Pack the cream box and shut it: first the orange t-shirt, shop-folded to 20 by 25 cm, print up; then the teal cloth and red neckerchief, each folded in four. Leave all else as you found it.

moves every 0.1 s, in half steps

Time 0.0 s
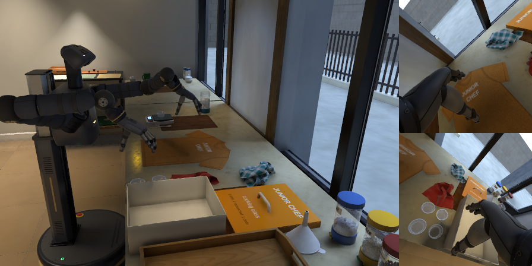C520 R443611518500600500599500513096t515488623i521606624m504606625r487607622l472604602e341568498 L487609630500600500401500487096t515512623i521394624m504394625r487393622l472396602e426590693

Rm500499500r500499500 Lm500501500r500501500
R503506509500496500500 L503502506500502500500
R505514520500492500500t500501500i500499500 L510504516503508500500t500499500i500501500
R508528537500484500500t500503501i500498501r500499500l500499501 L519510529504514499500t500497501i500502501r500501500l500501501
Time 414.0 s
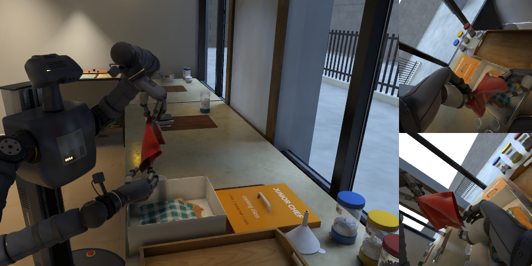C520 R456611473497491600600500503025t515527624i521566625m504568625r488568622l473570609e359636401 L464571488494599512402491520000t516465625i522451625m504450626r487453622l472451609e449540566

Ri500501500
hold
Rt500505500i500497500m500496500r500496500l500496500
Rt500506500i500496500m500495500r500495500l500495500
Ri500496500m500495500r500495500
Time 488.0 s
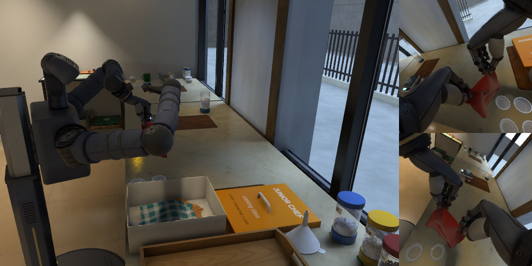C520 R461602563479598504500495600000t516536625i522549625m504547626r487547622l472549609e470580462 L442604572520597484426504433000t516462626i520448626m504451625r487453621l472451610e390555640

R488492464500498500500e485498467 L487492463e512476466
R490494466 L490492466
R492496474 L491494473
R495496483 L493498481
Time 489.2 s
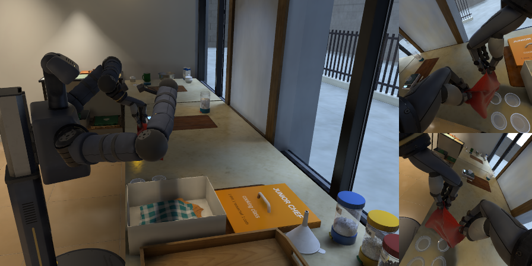C520 R459600555479598504499495600000t516536625i522549625m504547626r487547622l472549609e467580454 L439602563520597484427504432000t516462626i520448626m504451625r487453621l472451610e393551632

hold
hold
hold
hold
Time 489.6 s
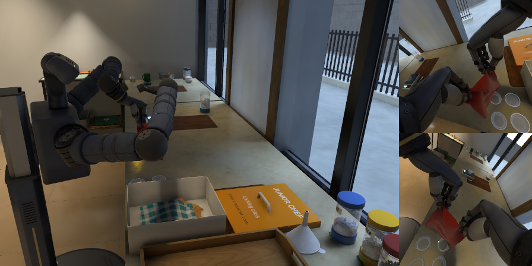C520 R459600555479598504499495600000t516536625i522549625m504547626r487547622l472549609e467580454 L439602563520597484427504432000t516462626i520448626m504451625r487453621l472451610e393551632

hold
hold
hold
hold
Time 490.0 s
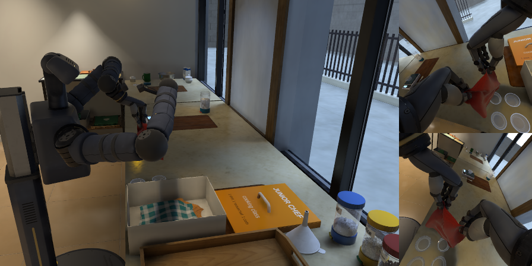C520 R459600555479598504499495600000t516536625i522549625m504547626r487547622l472549609e467580454 L439602563520597484427504432000t516462626i520448626m504451625r487453621l472451610e393551632

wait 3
B500500494
B500500485
B500500473
B500500463
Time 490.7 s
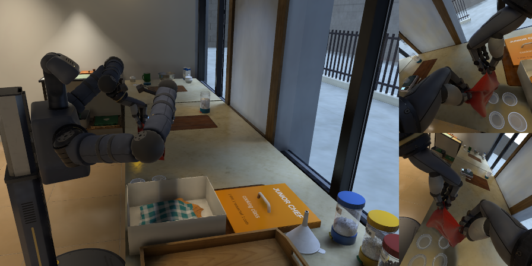C520 R459600551479598505503496600000t516536625i522549625m504547626r487547622l472549609e464580450 L441602560520597483424504435000t516462626i520448626m504451625r487453621l472451610e397551630

B500500454
R500500497 L500498497 B500500446
B500500439
B500500432
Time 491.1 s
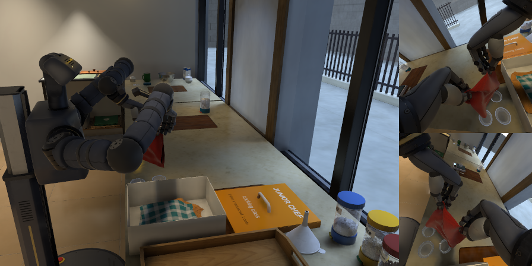C520 R461600534480598508518496598000t516536625i522549625m504547626r487547622l472549609e450581433 L444602546517597480415504448000t516462626i520448626m504451625r487453621l472451610e412551622

R500498497 B500500427
B500500422
B500500420
B500500418
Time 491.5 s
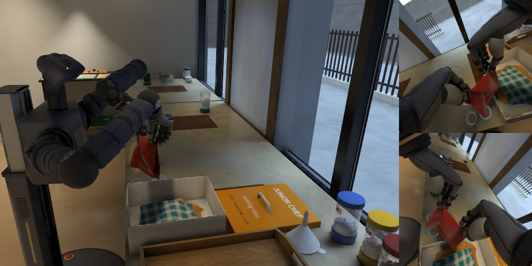C520 R459600510483598512540495591000t516536625i522549625m504547626r487547622l472549609e425581414 L445602525512597477405504468000t516462626i520448626m504451625r487453621l472451610e431551607

B500500418
L500500500 B500500420
B500500423
B500500426
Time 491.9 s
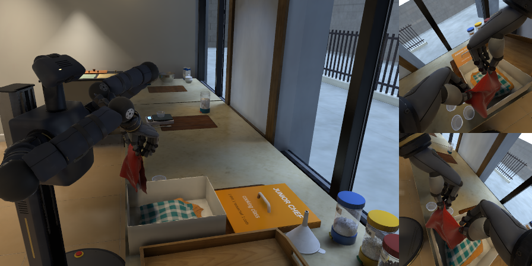C520 R451600485486598516561495579000t516536625i522549625m504547626r487547622l472549609e395581400 L441602503506597475400504492000t516462625i520448626m504451625r487453621l472451610e446551586

L499500501 B500500431
B500500438
B500500446
R500500503 B500500455
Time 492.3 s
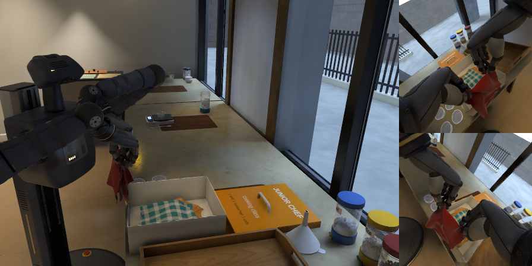C520 R441600469489598518573495568000t516536625i522549625m504547626r487547622l472549609e370581395 L434602489502597474400504509000t516462625i520448626m504451625r487453621l472451610e455551568

B500500464
L501500504 B500500474
R501500501 B500500484
R503500503
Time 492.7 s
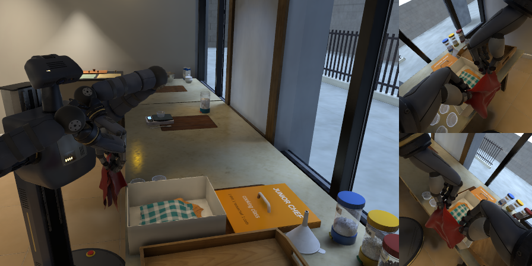C520 R434600461491598519580495560000t516536625i522550625m504547626r487547622l472549609e358581394 L430602481499597474402504519000t516462625i520448626m504451625r487453621l472451610e457551559

hold
hold
hold
hold
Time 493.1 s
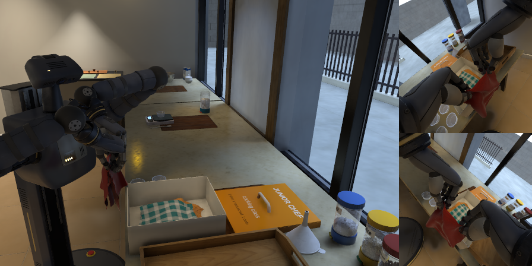C520 R435600461491598519580495560000t516536625i522549625m504547626r487547622l472549609e358580394 L430602481499597474402504519000t516462625i520448626m504451625r487453621l472451610e458551559

hold
hold
hold
hold
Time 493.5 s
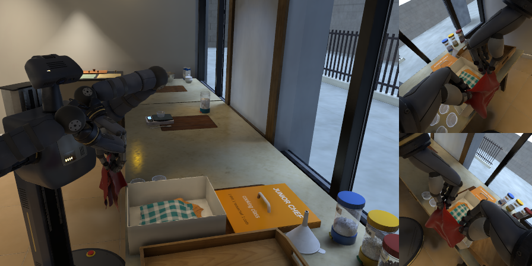C520 R435600461491598519580495560000t516536625i522549625m504547626r487547622l472549609e358580394 L430602481499597474402504519000t516462625i520448626m504451625r487453621l472451610e457551559

hold
hold
hold
hold
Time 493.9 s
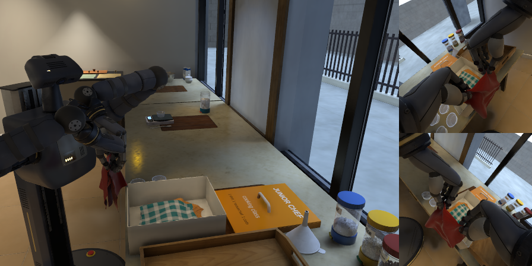C520 R435600461491598519580495560000t516536625i522549625m504547626r487547622l472549609e358580394 L430602481499597474402504519000t516462625i520448626m504451625r487453621l472451610e457551559

hold
hold
hold
R494506500 L496506501
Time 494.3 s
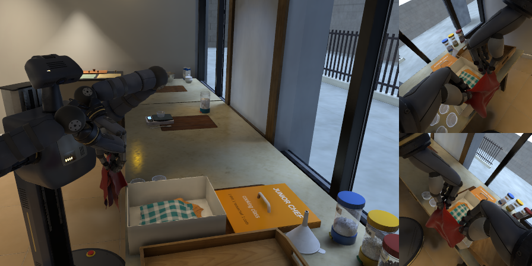C520 R435600461491598519580495560000t516536625i522549625m504547626r487547622l472549609e358580394 L430602481499597474402504519000t516462625i520448626m504451625r487453621l472451610e457551559

R490512501 L492512500
R486518500 L487518498
R486524500 L486524500
R489530500 L490530501
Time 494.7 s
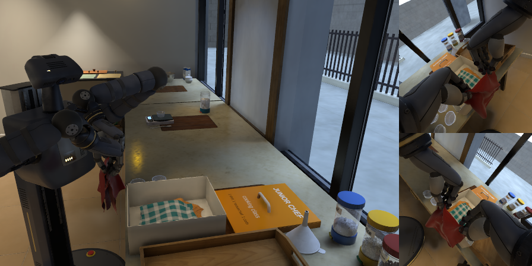C520 R432604461491598519580495560000t516536625i522549625m504547626r487547622l472549609e356582393 L427606481499597474402504519000t516462625i520448626m504451625r487453621l472451610e457552557

R496534501 L496534501
R504536502 L503536503
R511536503 L511536503
R515532505 L518532505
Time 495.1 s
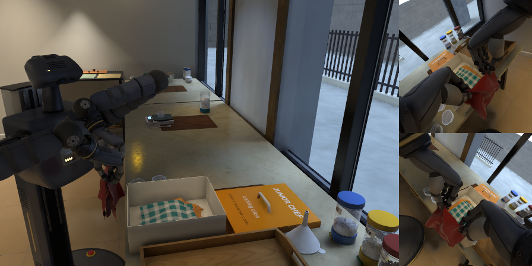C520 R432610461491598519580495560000t516536625i522549625m504547626r487547622l472549609e355586393 L427612481499597474402504519000t516462625i520448626m504451625r487453621l472451610e459555555

R520526506 L521526505
R525518506 L525518506
R531516506 L530516508
R535514508e531494506 L534514509
